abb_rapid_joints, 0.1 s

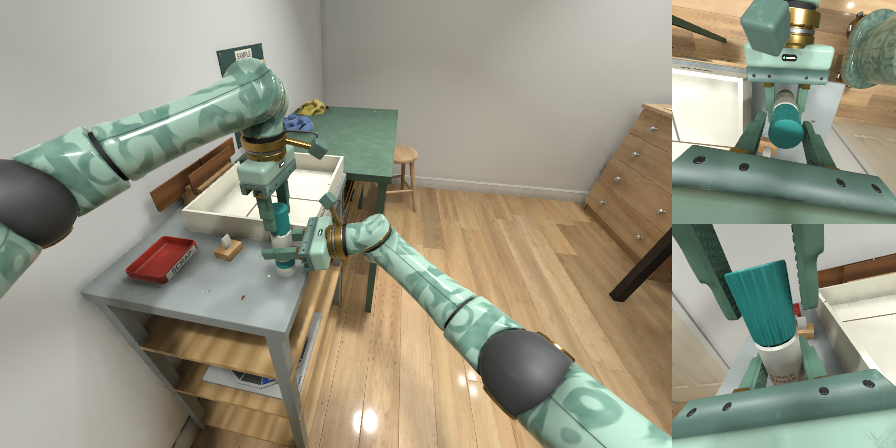R joints 74 -8 -53 43 -81 62 -98, 616 195 71, -2 98 -19, 100 2 1, 39. L joints 108 28 -78 74 135 -128 -7, 619 175 146, 0 -1 -100, -99 16 0, 49. Torso joints 196. Base. Camera 218 12 442, 79 11 -60, 13 -99 0
T_ROB_R: MoveAbsJ [74.0,-7.6,-52.7,42.9,-81.4,61.9,-98.0], vmax, fine, tool0;
T_ROB_R: g_MoveTo 38.9;
T_ROB_L: MoveAbsJ [107.7,27.6,-78.5,73.8,134.8,-128.1,-7.0], vmax, fine, tool0;
T_ROB_L: g_MoveTo 48.8;
Set_torso [196.2];
Set_base [0.0,0.0,0.0];

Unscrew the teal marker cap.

T_ROB_R: MoveAbsJ [74.0,-7.7,-52.7,42.7,-81.4,61.9,-98.2], vmax, fine, tool0;
T_ROB_R: g_MoveTo 23.8;
T_ROB_L: MoveAbsJ [103.8,26.7,-71.8,73.9,134.1,-134.5,-33.2], vmax, fine, tool0;
Set_base [0.1,-0.1,0.0];
